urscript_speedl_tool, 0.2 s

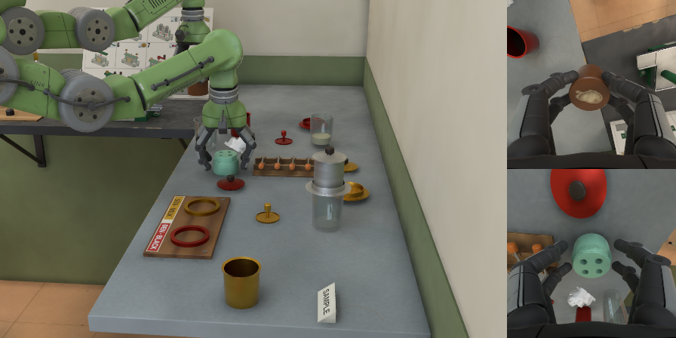R -65 475 1231, -1 98 17, -100 0 -2, 62, tips 19 -39 146, 18 39 147, -18 39 147, -18 -39 147. L -161 374 1599, 0 100 -1, -93 0 38, 30, tips 19 20 146, 18 -26 146, -18 -33 146, -18 28 146. Base. Camera 504, 0 37 93, 100 1 0

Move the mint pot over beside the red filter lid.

speedl(in_tool([-0.018, 0.000, -0.110, 0.00, 0.00, 0.00]), a=5) # right
rq_move(128) # right
set_thumb([0.000, 0.000, 0.000]) # right
set_index([0.000, 0.000, 0.000]) # right
set_middle([0.000, 0.000, 0.000]) # right
set_ring([0.000, 0.000, 0.000]) # right
speedl(in_tool([0.000, 0.000, 0.000, 0.00, 0.00, 0.00]), a=5) # left
rq_move(225) # left
set_thumb([0.000, 0.000, 0.000]) # left
set_index([0.000, 0.000, 0.000]) # left
set_middle([0.000, 0.000, 0.000]) # left
set_ring([0.000, 0.000, 0.000]) # left
set_base([0.000, 0.000, 0.00])
